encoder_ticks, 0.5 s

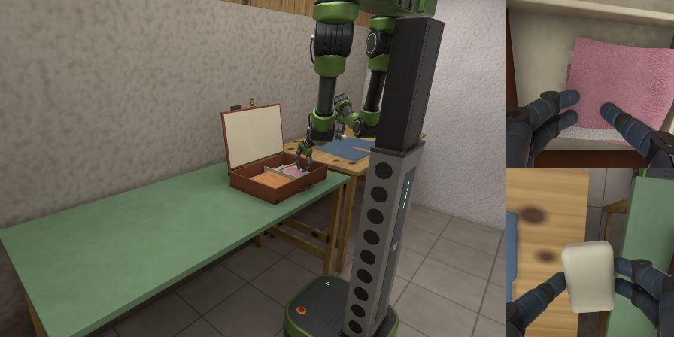R joints 40 1 109 -25 -78 -142, 385 -535 202, -1 0 -100, -18 98 0, 41, tips 0 -29 145, 12 29 146, -12 29 146. L joints -59 20 60 -44 -61 -106, 428 -199 67, 9 1 -100, 100 0 9, 20, tips 0 19 146, 12 -18 147, -12 -18 147. Torso joints 780. Base. Camera -458 1186 665, 63 -69 -35, -73 -68 2
2500,2059,3283,1761,1159,434,41,0,-29,145,12,29,146,-12,29,146,1382,2273,2732,1549,1353,844,20,0,19,146,12,-18,147,-12,-18,147,780,0,0,2048

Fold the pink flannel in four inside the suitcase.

2500,2059,3283,1761,1159,434,26,0,-18,142,12,20,145,-12,21,145,1386,2274,2717,1566,1372,835,21,0,19,146,12,-18,147,-12,-18,147,780,0,0,2048
